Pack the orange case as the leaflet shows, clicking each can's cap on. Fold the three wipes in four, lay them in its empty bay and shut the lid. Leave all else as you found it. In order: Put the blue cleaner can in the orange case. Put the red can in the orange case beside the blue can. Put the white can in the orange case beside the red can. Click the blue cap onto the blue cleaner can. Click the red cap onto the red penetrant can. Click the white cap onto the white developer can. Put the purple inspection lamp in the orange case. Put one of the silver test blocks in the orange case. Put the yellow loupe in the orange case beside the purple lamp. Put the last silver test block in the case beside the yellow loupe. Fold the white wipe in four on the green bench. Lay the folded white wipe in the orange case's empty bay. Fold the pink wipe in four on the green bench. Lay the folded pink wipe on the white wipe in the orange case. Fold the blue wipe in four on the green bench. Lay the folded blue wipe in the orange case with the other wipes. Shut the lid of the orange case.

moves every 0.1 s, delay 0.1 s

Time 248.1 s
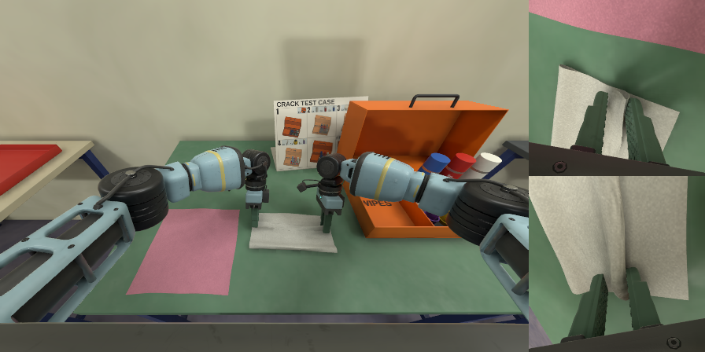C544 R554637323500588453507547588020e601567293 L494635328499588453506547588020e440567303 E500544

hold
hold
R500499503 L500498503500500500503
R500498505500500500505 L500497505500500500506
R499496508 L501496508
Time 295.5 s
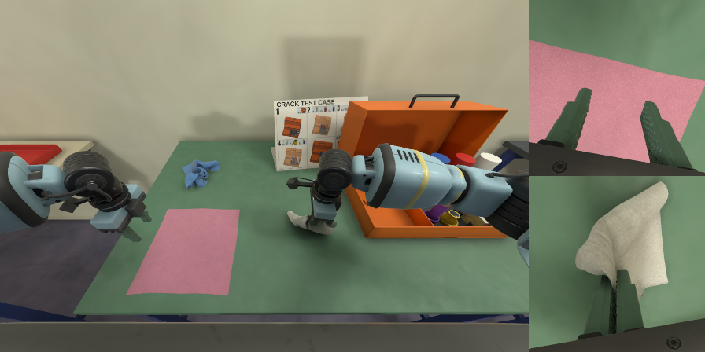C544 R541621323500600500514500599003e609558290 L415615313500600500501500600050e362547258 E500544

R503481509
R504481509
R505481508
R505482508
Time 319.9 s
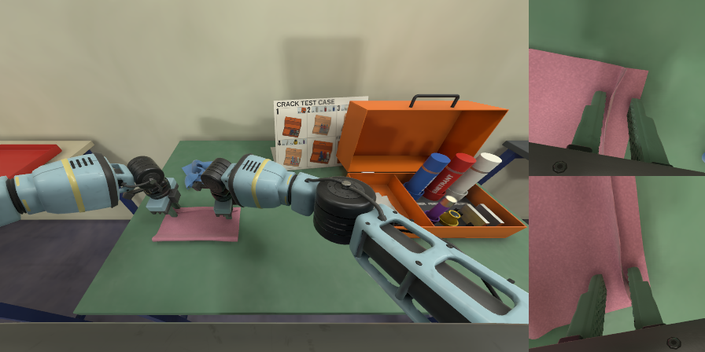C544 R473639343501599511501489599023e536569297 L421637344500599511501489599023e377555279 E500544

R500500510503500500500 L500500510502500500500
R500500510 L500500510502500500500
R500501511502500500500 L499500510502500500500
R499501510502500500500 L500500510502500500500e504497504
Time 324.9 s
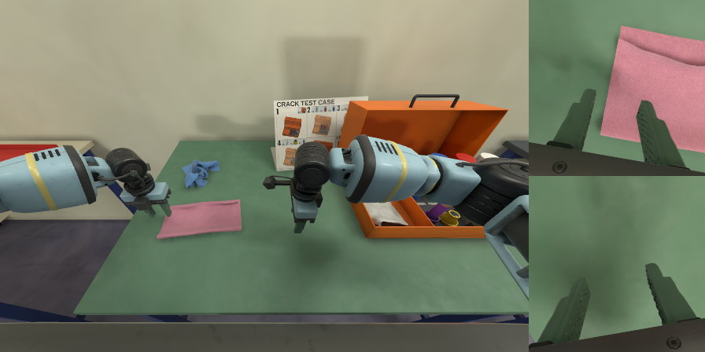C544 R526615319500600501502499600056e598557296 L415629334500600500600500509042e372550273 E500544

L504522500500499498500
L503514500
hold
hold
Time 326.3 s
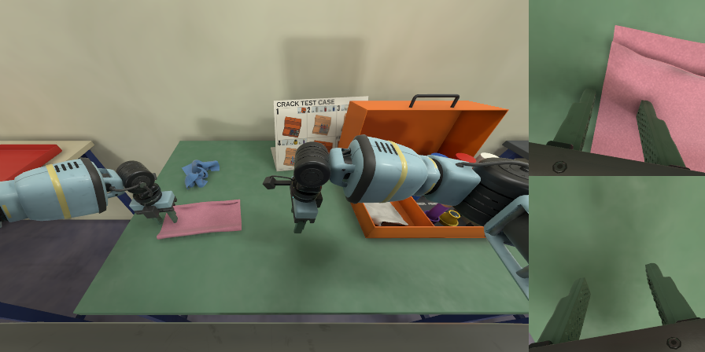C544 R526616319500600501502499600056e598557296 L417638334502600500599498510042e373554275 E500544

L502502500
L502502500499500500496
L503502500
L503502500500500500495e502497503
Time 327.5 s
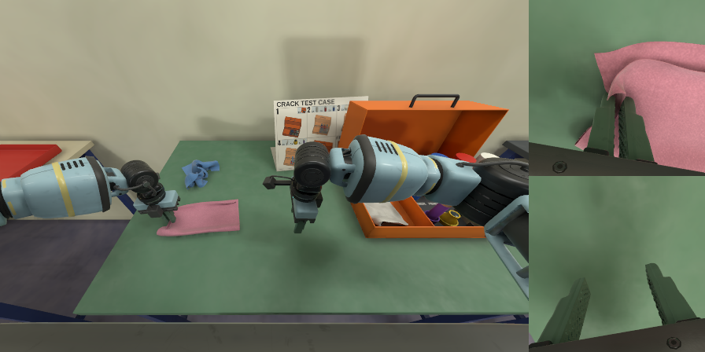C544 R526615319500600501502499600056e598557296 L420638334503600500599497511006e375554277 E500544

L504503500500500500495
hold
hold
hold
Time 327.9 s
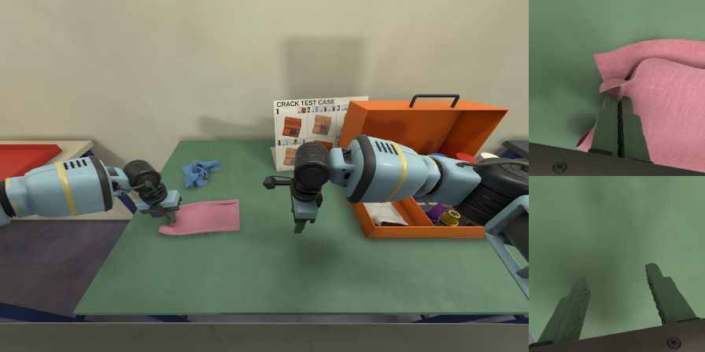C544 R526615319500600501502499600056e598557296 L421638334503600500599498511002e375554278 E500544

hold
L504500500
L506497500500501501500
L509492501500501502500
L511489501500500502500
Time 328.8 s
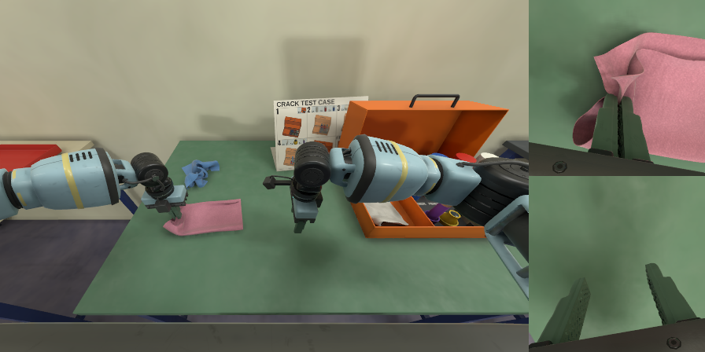C544 R526615319500600501502499600056e598557296 L427631335500600500599500511002e378552280 E500544

L513489501
L512489501
L510491501
L507494501
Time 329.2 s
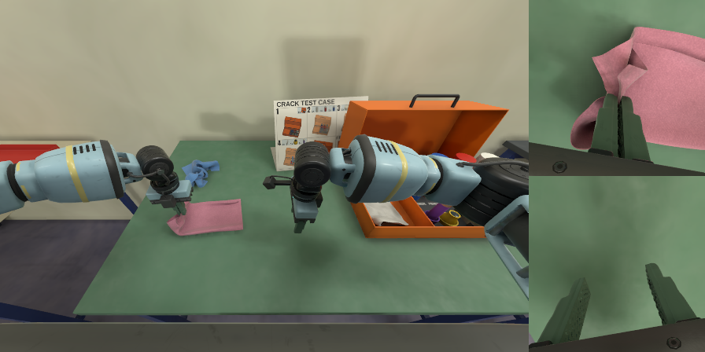C544 R526615319500600501502499600056e598557296 L433626335500600500599500510002e380550283 E500544

L503497501
hold
L500500500
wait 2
L503498500
L506495501
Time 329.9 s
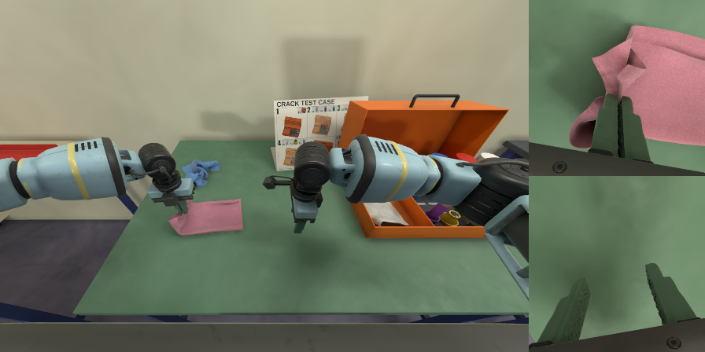C544 R526615319500600501502499600056e598557296 L434625335500600500599500511002e381549283 E500544

L510493502
L513491502
L514490501
L513490501
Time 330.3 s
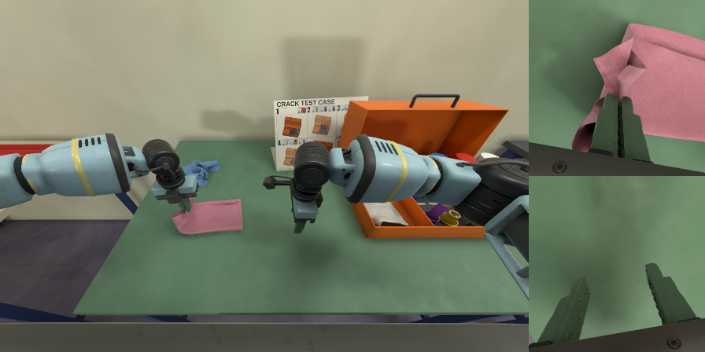C544 R526615319500600501502499600056e598557296 L438623336500600500599500510002e383548285 E500544

L514490501
L514491502
L513494502500500501500
L513498502500500502500e511495508
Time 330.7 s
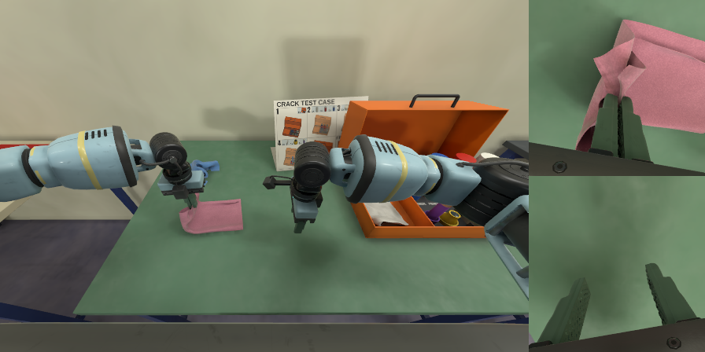C544 R526615319500600501502499600056e598557296 L445618336500600500599500511002e387546288 E500544

L513504502500500502500
L513508501500500503500
L513510501499500503500
L513510502500500503500
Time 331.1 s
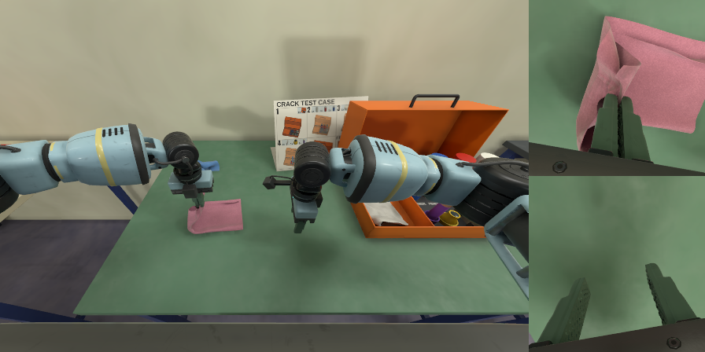C544 R526615319500600501502499600056e598557296 L450620337496600500599504511002e393547293 E500544

L513510502500500503500
L513510501500500503500
L513510501500500503500
L513510501500500503500
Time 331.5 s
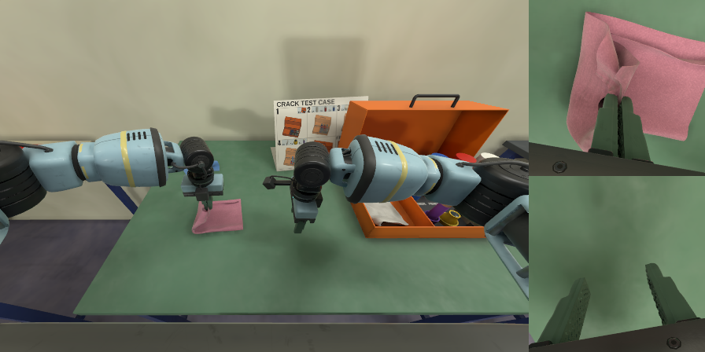C544 R526615319500600501502499600056e598557296 L456624337492600499599508511002e400549296 E500544

L513510502
L513510502
L512511502
L513511501
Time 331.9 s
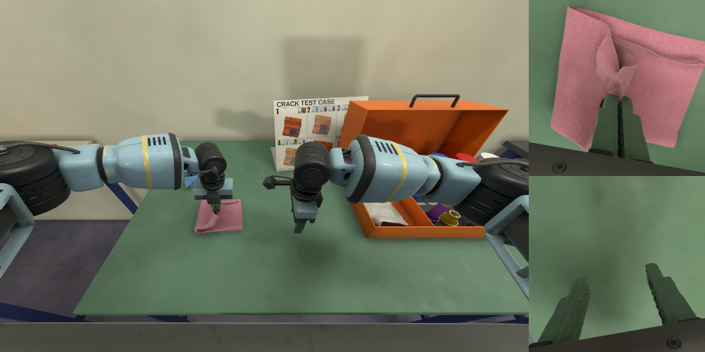C544 R526615319500600501502499600056e598557296 L462629338490599499599510511002e406551299 E500544

L513511501
L512511501
L510509501
L507506501
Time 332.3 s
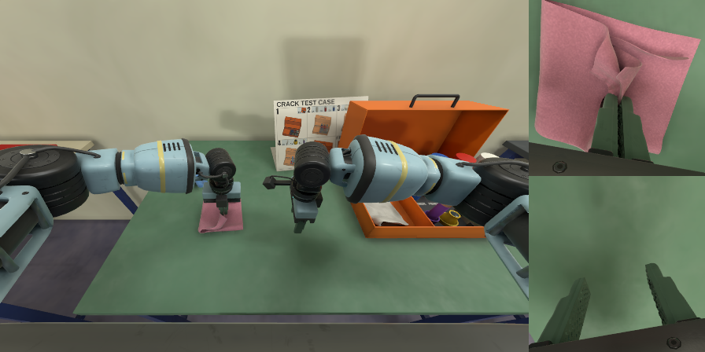C544 R526615319500600501502499600056e598557296 L467634339490599499599510511002e411554300 E500544

L504503501
hold
hold
L501501500
L504502500
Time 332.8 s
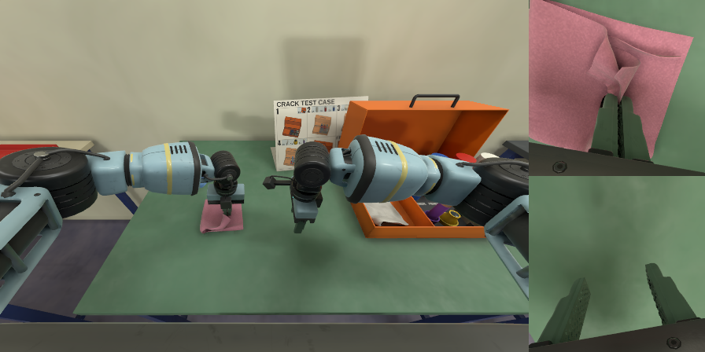C544 R526615319500600501502499600056e598557296 L469635339490600499599510511002e412555301 E500544

L506503500
L508504501500500500510
L510504501500500498508
L511503501500500495512
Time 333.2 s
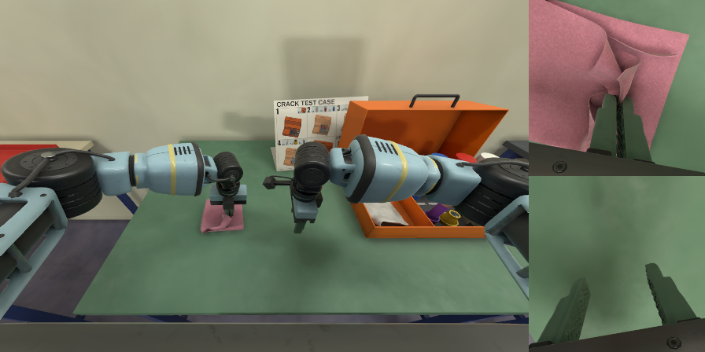C544 R526615319500600501502499600056e598557296 L471636339490599499599510511011e414556301 E500544

L511502501501500493500
L511501502501500493500
L510500501
L510500501
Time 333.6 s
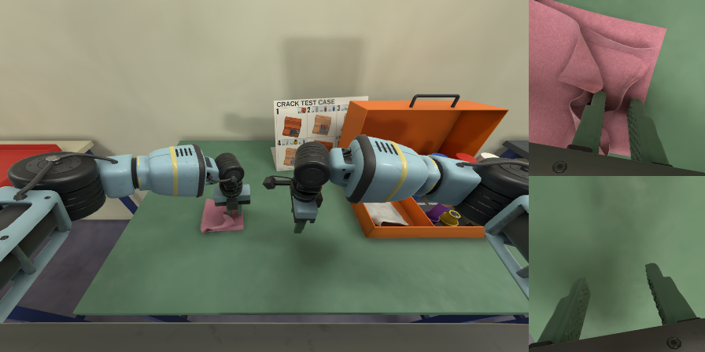C544 R526615319500600501502499600056e598557296 L476637340499600500599501511023e414558301 E500544

L511500501
L510500501
L510500501
L510500501
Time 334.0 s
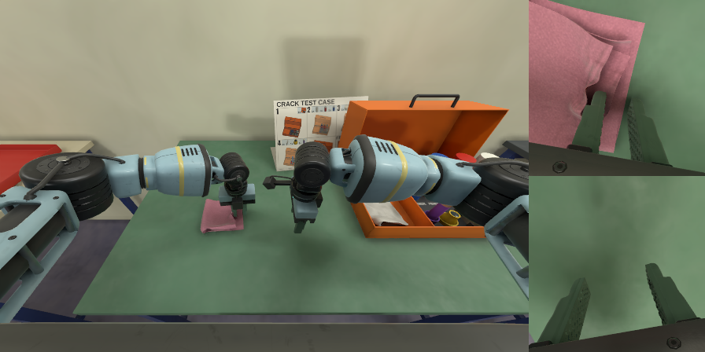C544 R526615319500600501502499600056e598557296 L481637340500600500599501511023e418559302 E500544

L510500501
L509500501
L507500501
L506500501
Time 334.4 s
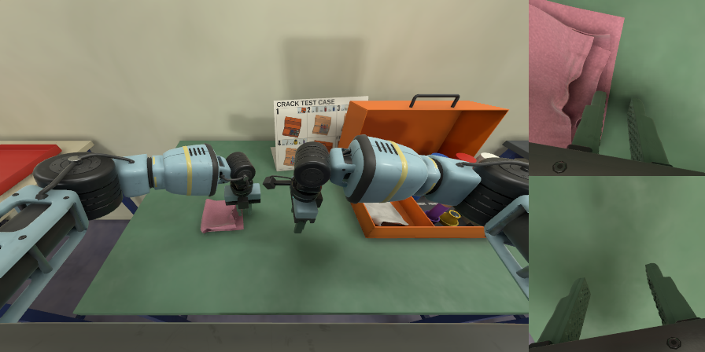C544 R526615319500600501502499600056e598557296 L485637340500600500599500511023e422559303 E500544

hold
hold
hold
L499494500
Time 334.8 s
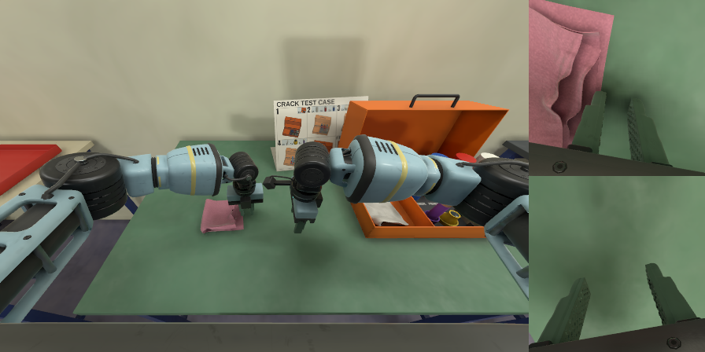C544 R526615319500600501502499600056e598557296 L486637341500600500599500511023e423559303 E500544

L498487500500500499497e495489500
L495482499
L490482498500500500500
L483487497
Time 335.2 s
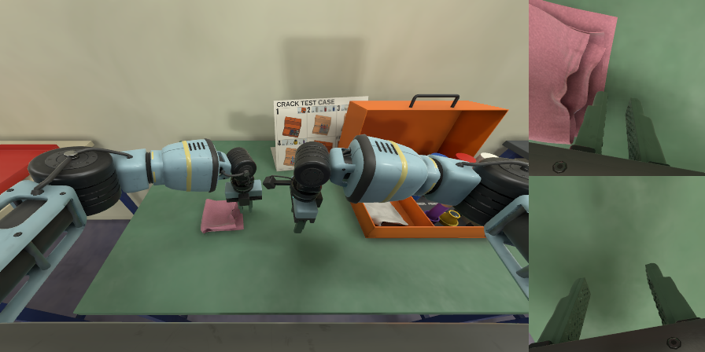C544 R526615319500600501502499600056e598557296 L485632341500600500599500511020e420556303 E500544

L476493497500500500497
L473497496
L472498496
L474501496
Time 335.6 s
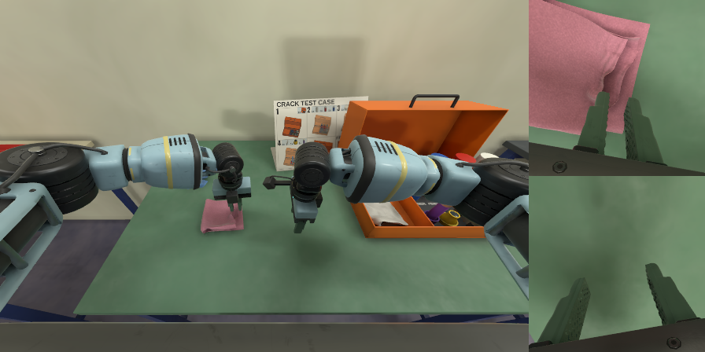C544 R526616319500600501502499600056e598557296 L474628339500600500599500511017e409553300 E500544

L476505497
L482509498
L489510498
L496507499
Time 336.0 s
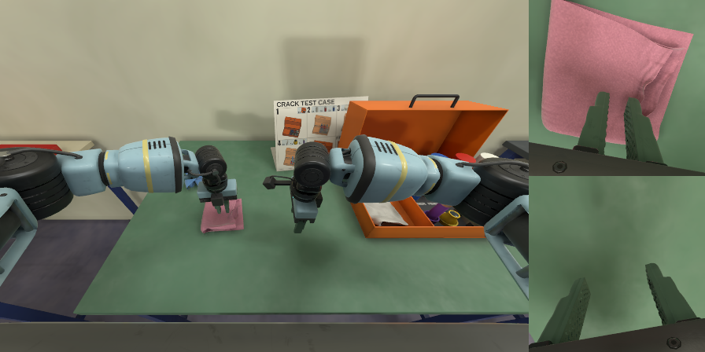C544 R526616319500600501502499600056e598557296 L465630338500600500599500511017e403553298 E500544

L499502500
hold
hold
L500504502
L500508503
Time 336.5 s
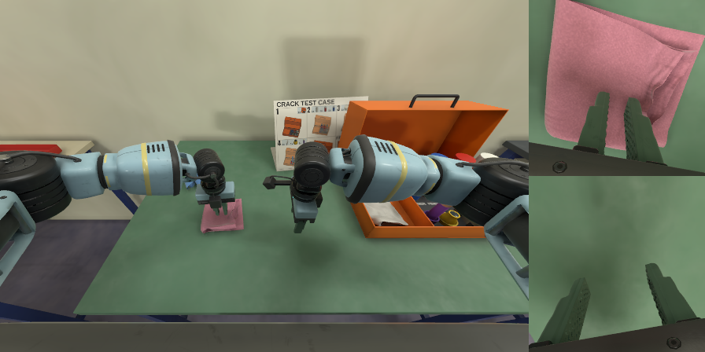C544 R526616319500600501502499600056e598557296 L464632338500600500599500511017e402554297 E500544

L500510503
L500509503
hold
hold
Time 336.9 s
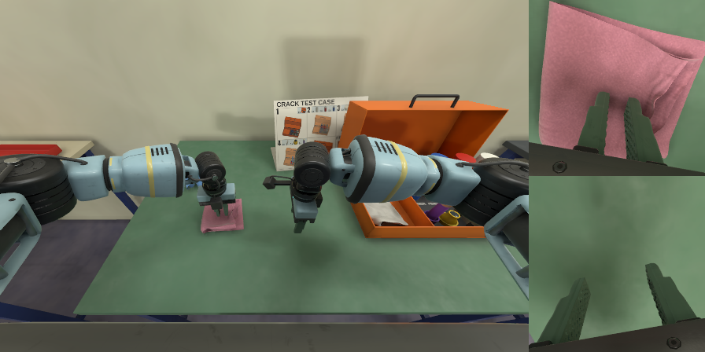C544 R526616319500600501502499600056e598557296 L464636339500600500599500511017e404556298 E500544

L500500500
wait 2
L500502500
L500503500
L500504500
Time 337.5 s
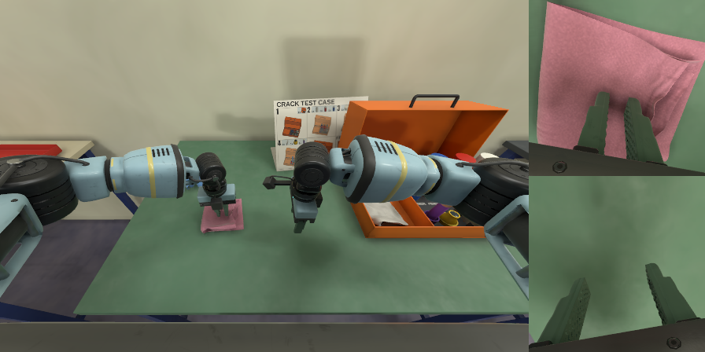C544 R526616319500600501502499600056e598557296 L464636339500600500599500511017e404557298 E500544

L500503500
L500502500
L500501500500500500497
L500501500500500500508
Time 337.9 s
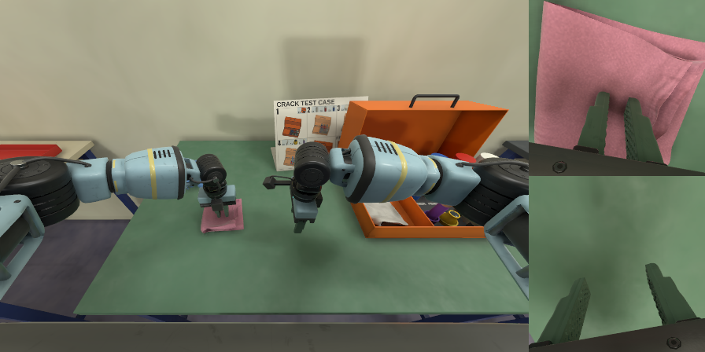C544 R526616319500600501502499600056e598557296 L464637339500600500599500511017e404557298 E500544

L500500500
hold
hold
L502500500500500500507
L503500501500500500514
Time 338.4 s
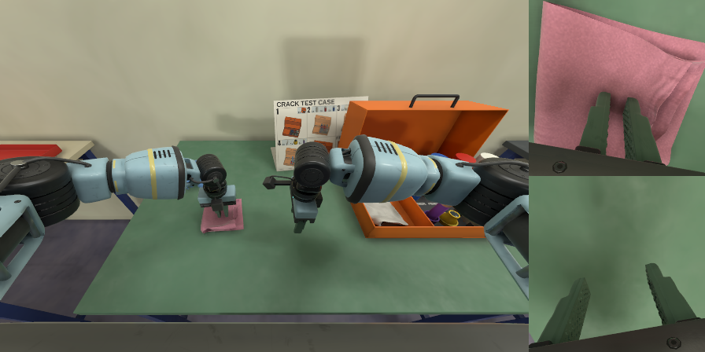C544 R526616319500600501502499600056e598557296 L464637339500600500599500511021e404557298 E500544

L504500501
L504500500500500500507
L504500500
L504501500500500500507
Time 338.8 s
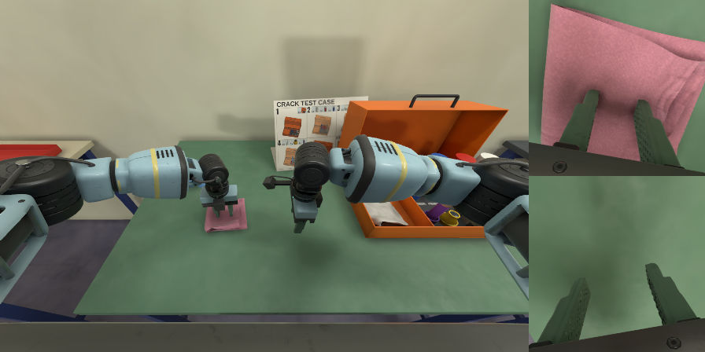C544 R526616319500600501502499600056e598557296 L466637339500600500599500511036e405557298 E500544

L504501501
L505500501500500500508
L505500500
L504500500500500500507
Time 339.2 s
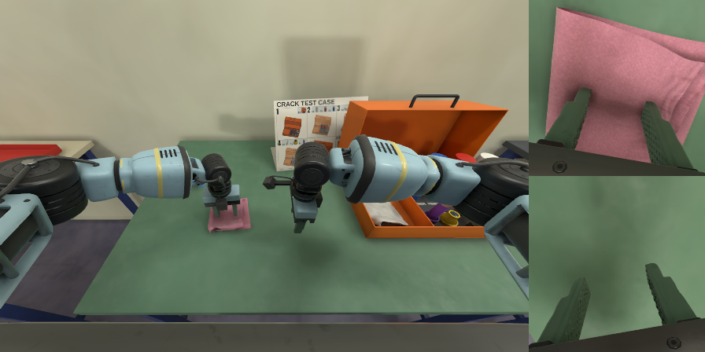C544 R526616319500600501502499600056e598557296 L468637340500600500599500511051e407558299 E500544

L503500501
L503501501500500500507
L504500501
L504500500500500501507
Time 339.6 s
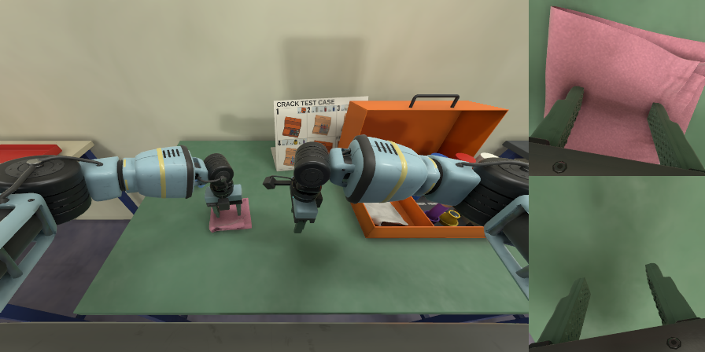C544 R526616319500600501502499600056e598557296 L470637340500600500599500511064e408558299 E500544

L505501500
L504501501500500500500
hold
hold
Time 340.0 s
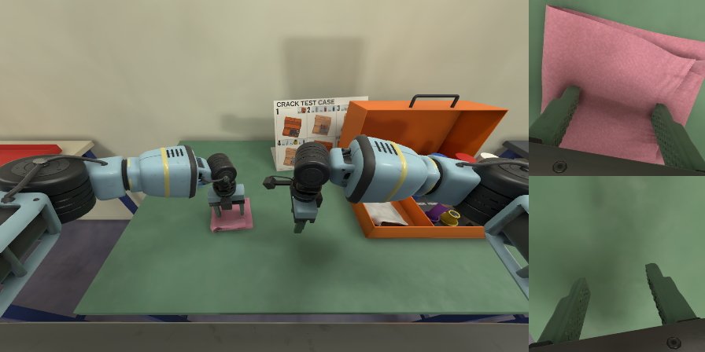C544 R526616319500600501502499600056e598557296 L471637340500600500599500511071e410558300 E500544

hold
R494499502499499500500 L500491500500500500497
R486499505 L498481501
R476499506 L491472504501500500497
R469500505 L483470507501501501495
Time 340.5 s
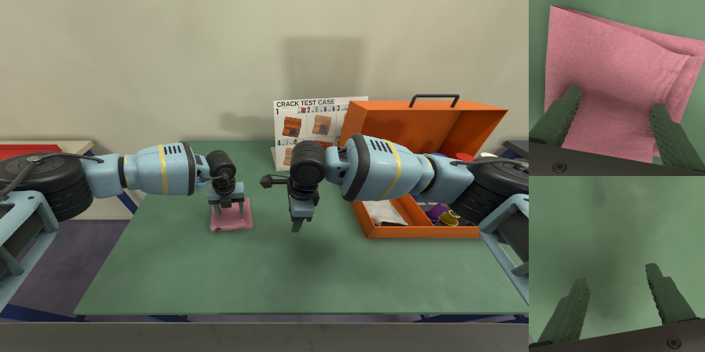C544 R522615320500600500501500600056e593558298 L470632340500600500599500511065e407554299 E500544

R466501505 L475472510502502501500e482481494
R466502506 L468475513503502500496e479483491
R466502506 L464477514503503500500
R465502505 L464477515503503500496
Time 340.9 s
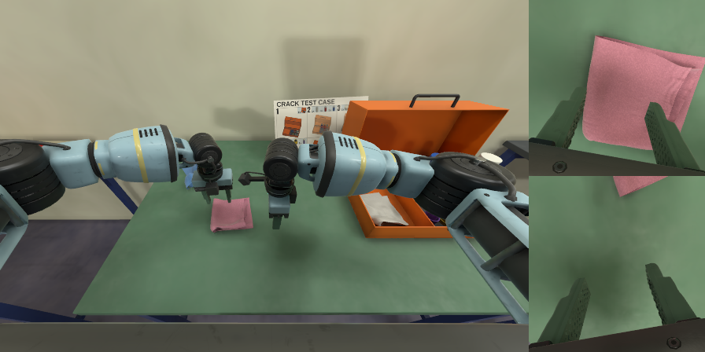C544 R510616323500600500501500600056e582558301 L461622344500600503600500508059e401549297 E500544

R466507505500499500500 L464481516503503501500
R467508506500498500500 L465481519504502501496
R468509507500497501500 L466485523504502500500
R468511507500496501500 L466490526504503500496
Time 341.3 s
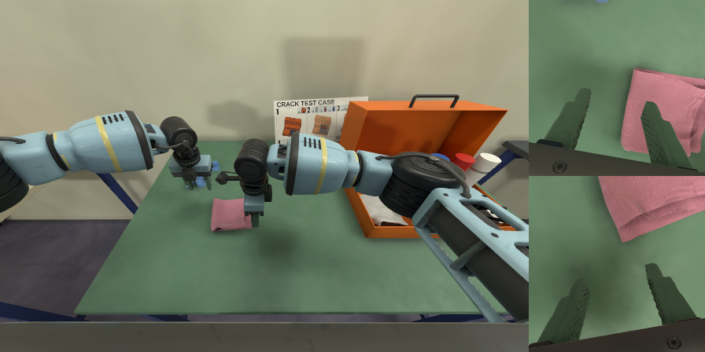C544 R493619326500600500499500600056e563561303 L443612353499600510600500504051e391544291 E500544

R468512507500496500500e466502499 L467492528504503500500
R469512506500497500500 L468493529504502500500
R475509505501498500500 L474495524504502501500
R482506504501498501500 L482495517503502501500
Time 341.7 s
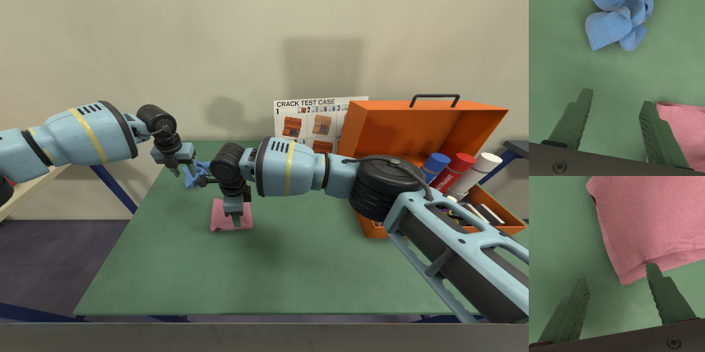C544 R480623329500600499494501600056e549561302 L429608365500599515600500500047e390544290 E500544

R491504502 L491498508
L497500503501500500500
R500500500500500500500
hold
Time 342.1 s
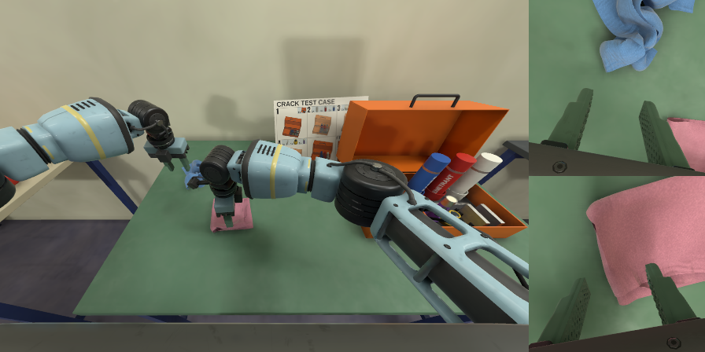C544 R477625330500600500493500600056e547562301 L426607368500599517600500498047e390545290 E500544

R499502500
R497511501502500500500
R495522502503500500500
R494527502503500500500
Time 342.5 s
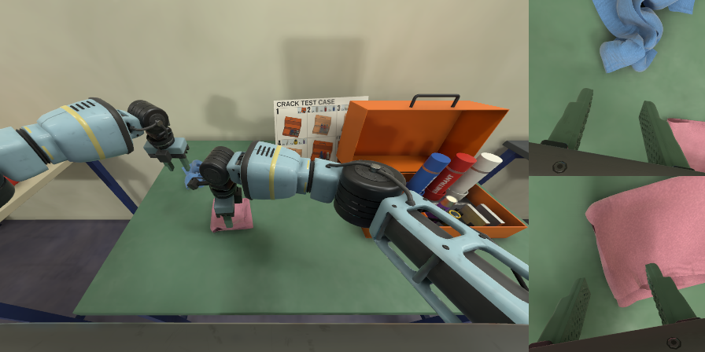C544 R476628330500600501493499600056e545565300 L426607368500598517600500499047e390545290 E500544

R494526502503500500500
R496516501
hold
hold
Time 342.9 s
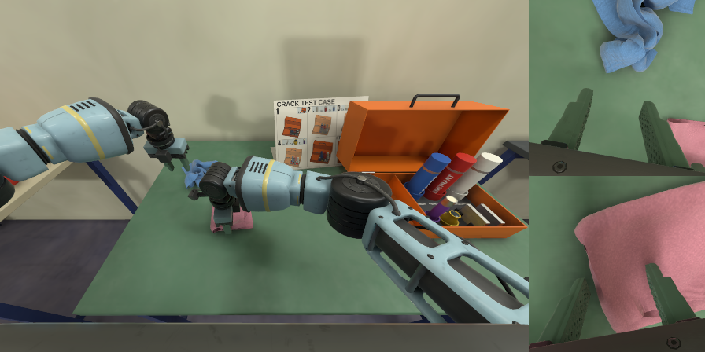C544 R474637331500600504492496600056e543568299 L426607368500598517600500499047e390545290 E500544

hold
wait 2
R500504500
R500507501
R500508500
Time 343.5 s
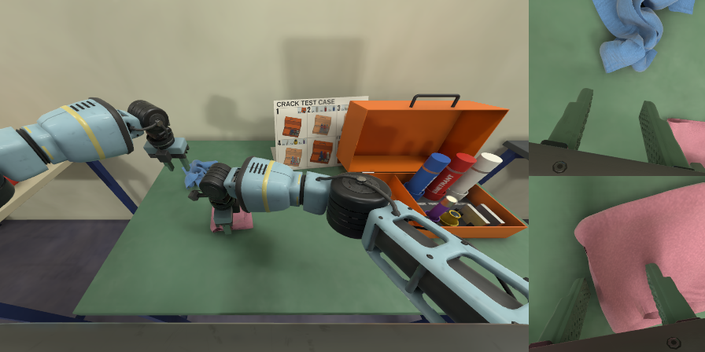C544 R474638331500600505492495600056e543569299 L426607368500598517600500499047e390545290 E500544

R500507500
R499505500
hold
L500500500
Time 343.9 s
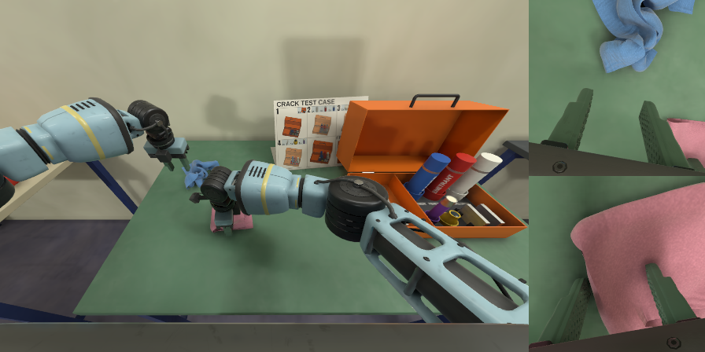C544 R474640331500600504492496600056e542570298 L426607368500598517600500499047e390545291 E500544

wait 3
R500503500
hold
hold
R499503501501501501496
R499503502501501501492
